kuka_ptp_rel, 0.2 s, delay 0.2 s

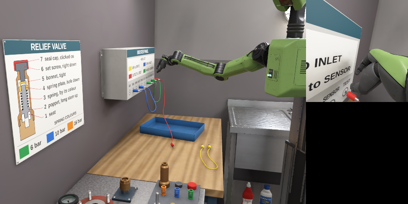R joints 28 65 72 -64 84, 511 -763 415, 46 -47 -75, -8 -87 49, 13, tips 15 27 124, 15 67 126, 6 43 74, -10 40 66. Torso joints 847. Base. Camera 799 1072 599, -13 -97 -22, -99 14 1

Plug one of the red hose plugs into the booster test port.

PTP_REL {A1 -2.97, A2 0.34, A3 0.36, A4 0.13, A5 2.32}
GRIP(3.9)
SET_thumb({thumb_x 0.5, thumb_y 4.1, thumb_z -1.0})
SET_index({index_x 0.7, index_y -3.2, index_z -1.6})
